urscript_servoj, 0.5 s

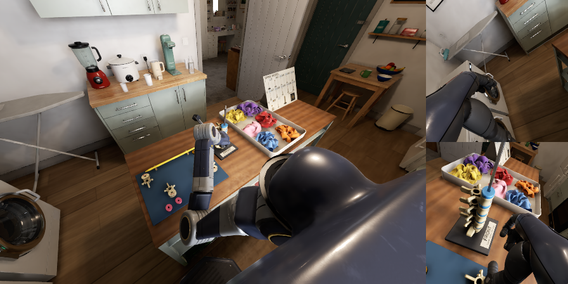R joints -32 38 61 101 -57 -82 55, 477 -399 1005, 29 -2 -96, -7 -100 0, 30, tips 16 15 107, 16 78 107, 6 43 74, -10 40 67, -21 40 59. L joints 66 91 -49 93 77 -97 22, 494 348 1273, 0 0 -100, -100 0 0, 96, tips 15 12 123, 21 -106 124, 4 -106 125, -13 -107 122, -28 -104 102. Torso joints 671. Base. Head -40 45. Camera 94 -52 1536, 54 -46 -70, -64 -76 0
servoj([-0.5649, 0.6645, 1.0638, 1.7709, -0.9947, -1.4225, 0.9668]) # right
rq_move(174) # right
set_thumb([0.016, 0.015, 0.107]) # right
set_index([0.016, 0.078, 0.107]) # right
set_middle([0.006, 0.043, 0.074]) # right
set_ring([-0.010, 0.040, 0.067]) # right
set_little([-0.021, 0.040, 0.059]) # right
servoj([1.1465, 1.5926, -0.8538, 1.6146, 1.3437, -1.6974, 0.3754]) # left
rq_move(0) # left
set_thumb([0.015, 0.012, 0.123]) # left
set_index([0.021, -0.106, 0.124]) # left
set_middle([0.004, -0.106, 0.125]) # left
set_ring([-0.013, -0.107, 0.122]) # left
set_little([-0.028, -0.104, 0.102]) # left
set_torso([0.671])
set_base([0.000, 0.000, 0.0000])
set_head([-0.7003, 0.7792])

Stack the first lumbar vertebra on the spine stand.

servoj([-0.9889, 0.4499, 1.1474, 1.7310, -1.0368, -1.5264, 1.4592]) # right
set_index([0.016, 0.079, 0.108]) # right
set_middle([0.006, 0.044, 0.074]) # right
servoj([1.1467, 1.5911, -0.8545, 1.6157, 1.3426, -1.6961, 0.3756]) # left
set_base([0.000, 0.000, 0.0002])
set_head([-0.6989, 0.7791])
